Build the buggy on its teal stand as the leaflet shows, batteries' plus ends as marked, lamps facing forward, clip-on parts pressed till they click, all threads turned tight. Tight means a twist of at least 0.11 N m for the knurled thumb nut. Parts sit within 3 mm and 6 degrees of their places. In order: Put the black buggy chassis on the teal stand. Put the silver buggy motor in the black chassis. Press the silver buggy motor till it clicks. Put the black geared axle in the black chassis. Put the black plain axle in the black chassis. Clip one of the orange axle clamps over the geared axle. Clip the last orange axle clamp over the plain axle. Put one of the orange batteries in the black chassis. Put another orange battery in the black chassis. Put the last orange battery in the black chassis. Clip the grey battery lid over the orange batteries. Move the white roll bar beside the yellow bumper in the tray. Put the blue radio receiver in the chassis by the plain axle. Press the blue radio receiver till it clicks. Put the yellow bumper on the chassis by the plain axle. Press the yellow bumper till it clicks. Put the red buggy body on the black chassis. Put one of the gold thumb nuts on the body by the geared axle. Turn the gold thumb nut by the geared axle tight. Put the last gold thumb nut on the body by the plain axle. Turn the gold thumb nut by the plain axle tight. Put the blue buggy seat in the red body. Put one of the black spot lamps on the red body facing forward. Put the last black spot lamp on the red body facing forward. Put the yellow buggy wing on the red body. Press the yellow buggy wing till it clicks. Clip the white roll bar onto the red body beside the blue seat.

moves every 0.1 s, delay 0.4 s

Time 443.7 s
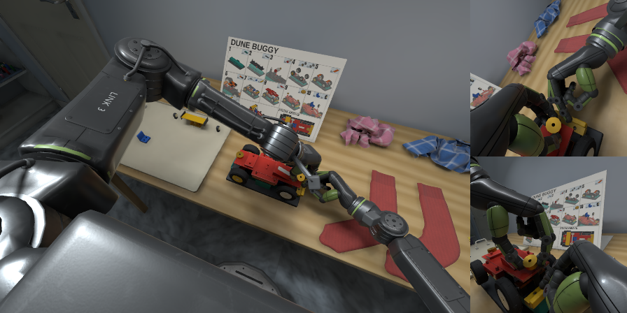C555 R555640322419552527508463593000t521544580i518542622m506543575r490540566l478539560e606609215 L548631324500600499411500454018t516471624i524437625m507439625r490457556l478458551e458554335 E522555

L501499500500467501500t500501500i499499500e518513497
L500499499500450500500i500499500
L500499499501444500500i501498501e539520490
Ri500496498 L500499500501443500500t499499501i501497501m500498500r500502502l500501502
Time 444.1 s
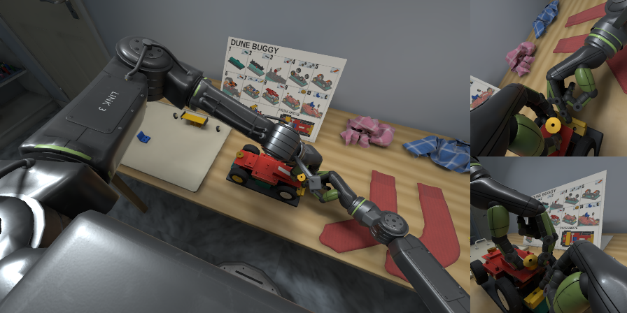C555 R555640322419552528508463593000t521544580i518542622m506543575r490540566l478539560e606609215 L549631324499600500413499450022t517473623i524436625m507436625r490457556l478458551e459554335 E522555

L499499500501444500500r500501504l500501503e543519483
Ri501495498 L498500499501444501500t499500501r500503505l501502506
Ri501494497 L498499499500444501500m499499500r500501506l500501504
L498499499500443501500t500498500i499502500m499501500r500501507l501502506e533518478
